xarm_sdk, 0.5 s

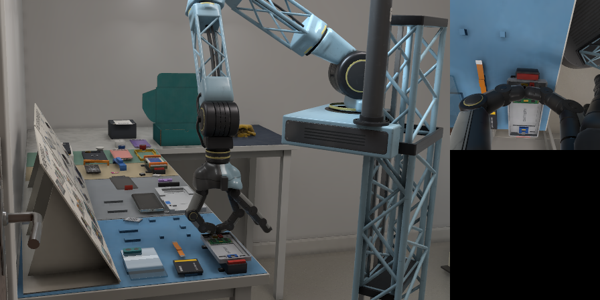R 213 494 844, 0 1 -100, -66 -75 0, 0, tips 0 -11 158, 30 122 159, 0 8 160, -30 122 159. Base. Camera -504 1652 1336, 50 -84 -21, -85 -52 3
arm.set_servo_cartesian([212.6, 493.9, 843.5, -179.9, 0.3, -41.1])
arm.set_gripper_position(0)
arm.move_thumb(0.0, -11.4, 158.3)
arm.move_index(30.3, 121.9, 159.0)
arm.move_middle(0.0, 8.4, 160.5)
arm.move_ring(-30.3, 122.5, 158.8)
base.move(0.0, 0.0, 0.0)

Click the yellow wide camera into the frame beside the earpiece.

arm.set_servo_cartesian([212.2, 493.7, 830.9, -179.9, 0.3, -41.1])
arm.move_thumb(0.0, -8.7, 156.6)
arm.move_index(30.3, 112.3, 166.2)
arm.move_middle(0.0, 3.5, 157.9)
arm.move_ring(-30.3, 111.6, 167.3)
